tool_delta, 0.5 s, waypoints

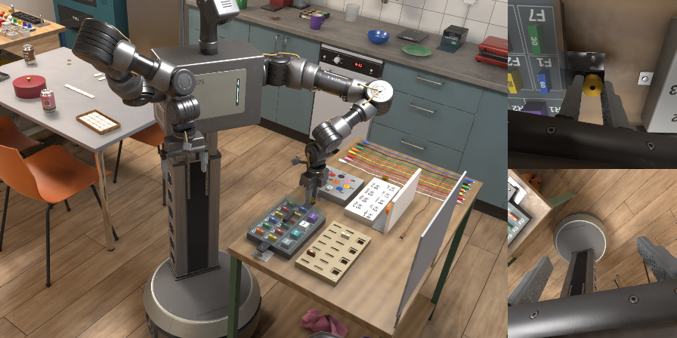R -160 875 1294, 0 100 0, -91 0 -42, 110. L 280 1137 1542, 0 100 0, 73 0 69, 24. Base. Camera 1169, 3 55 83, 100 -6 0

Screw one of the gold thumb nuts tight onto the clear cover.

R500500500 L501500500500500500512 B500500500
